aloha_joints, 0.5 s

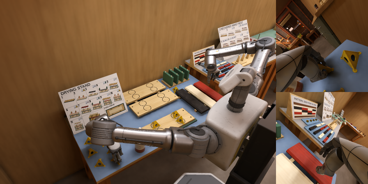R joints 109 102 -122 118 -111 90 -54, 421 -536 153, 0 0 -100, -2 -100 0, 40, tips 14 23 134, 26 79 135, 7 79 135, -11 44 71. L joints 83 62 -118 80 -59 95 3, 468 384 23, -20 -5 -98, 95 -26 -18, 22, tips 15 -31 134, 26 -68 135, 6 -71 135, -10 -43 68. Torso joints 592. Base. Camera -141 785 1085, 57 -54 -62, -70 -72 -1
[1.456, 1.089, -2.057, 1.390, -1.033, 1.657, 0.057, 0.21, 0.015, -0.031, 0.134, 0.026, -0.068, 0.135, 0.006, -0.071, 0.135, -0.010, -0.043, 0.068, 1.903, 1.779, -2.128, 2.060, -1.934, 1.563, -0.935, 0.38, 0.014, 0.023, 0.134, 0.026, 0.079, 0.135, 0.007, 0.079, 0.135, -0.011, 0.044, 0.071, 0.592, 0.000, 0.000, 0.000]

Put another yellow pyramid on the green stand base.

[1.559, 1.169, -2.031, 1.468, -1.017, 1.758, 0.090, 0.07, 0.015, -0.035, 0.133, 0.025, -0.066, 0.135, 0.006, -0.069, 0.134, -0.010, -0.044, 0.065, 1.903, 1.780, -2.128, 2.060, -1.934, 1.563, -0.935, 0.38, 0.014, 0.022, 0.134, 0.026, 0.079, 0.135, 0.007, 0.078, 0.135, -0.010, 0.044, 0.071, 0.593, 0.000, 0.000, 0.000]
